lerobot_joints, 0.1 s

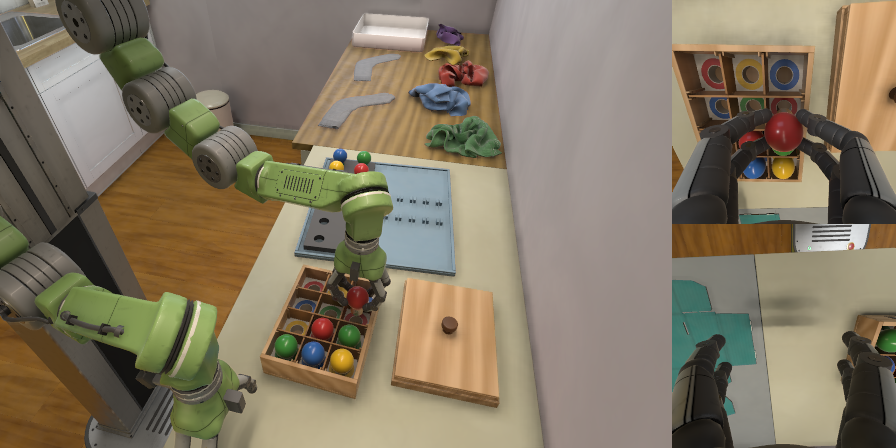R joints 14 -19 68 65 119 149 15, 459 -294 147, 0 0 -100, 0 100 0, 126, tips 18 -74 147, 18 74 147, -18 74 147, -18 -74 147. L joints -19 33 18 52 133 129 -31, 603 18 117, -1 0 -100, 100 -6 -1, 26, tips 19 21 146, 18 -21 146, -18 -22 146, -18 22 146. Torso joints 809. Base. Camera 679 -495 784, -17 72 -67, 97 23 0
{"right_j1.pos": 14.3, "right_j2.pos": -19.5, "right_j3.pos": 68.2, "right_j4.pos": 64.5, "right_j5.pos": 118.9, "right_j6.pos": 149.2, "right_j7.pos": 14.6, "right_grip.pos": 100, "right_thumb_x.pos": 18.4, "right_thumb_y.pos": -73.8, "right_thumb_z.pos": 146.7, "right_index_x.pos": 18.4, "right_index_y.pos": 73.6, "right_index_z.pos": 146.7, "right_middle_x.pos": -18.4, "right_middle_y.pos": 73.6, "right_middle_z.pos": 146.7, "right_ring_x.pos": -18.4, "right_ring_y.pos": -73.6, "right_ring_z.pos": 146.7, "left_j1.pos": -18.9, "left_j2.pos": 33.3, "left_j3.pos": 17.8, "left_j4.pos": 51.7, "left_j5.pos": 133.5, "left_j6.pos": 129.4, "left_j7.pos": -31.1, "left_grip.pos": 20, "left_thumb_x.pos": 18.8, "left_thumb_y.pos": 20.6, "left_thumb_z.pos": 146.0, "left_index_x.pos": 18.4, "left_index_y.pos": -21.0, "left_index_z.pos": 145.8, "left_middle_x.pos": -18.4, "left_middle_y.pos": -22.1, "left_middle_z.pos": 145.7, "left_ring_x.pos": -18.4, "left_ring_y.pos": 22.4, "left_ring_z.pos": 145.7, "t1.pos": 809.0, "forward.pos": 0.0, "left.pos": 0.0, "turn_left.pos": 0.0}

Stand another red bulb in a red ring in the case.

{"right_j1.pos": 14.3, "right_j2.pos": -19.5, "right_j3.pos": 68.2, "right_j4.pos": 64.5, "right_j5.pos": 118.9, "right_j6.pos": 149.2, "right_j7.pos": 14.6, "right_grip.pos": 100, "right_thumb_x.pos": 18.4, "right_thumb_y.pos": -73.8, "right_thumb_z.pos": 146.7, "right_index_x.pos": 18.4, "right_index_y.pos": 73.6, "right_index_z.pos": 146.7, "right_middle_x.pos": -18.4, "right_middle_y.pos": 73.6, "right_middle_z.pos": 146.7, "right_ring_x.pos": -18.4, "right_ring_y.pos": -73.6, "right_ring_z.pos": 146.7, "left_j1.pos": -18.9, "left_j2.pos": 33.5, "left_j3.pos": 16.8, "left_j4.pos": 51.6, "left_j5.pos": 134.5, "left_j6.pos": 127.8, "left_j7.pos": -30.1, "left_grip.pos": 9, "left_thumb_x.pos": 18.4, "left_thumb_y.pos": 13.3, "left_thumb_z.pos": 144.0, "left_index_x.pos": 19.4, "left_index_y.pos": -11.0, "left_index_z.pos": 142.7, "left_middle_x.pos": -17.4, "left_middle_y.pos": -10.1, "left_middle_z.pos": 142.7, "left_ring_x.pos": -17.9, "left_ring_y.pos": 12.0, "left_ring_z.pos": 142.7, "t1.pos": 809.0, "forward.pos": 0.0, "left.pos": 0.0, "turn_left.pos": 0.0}
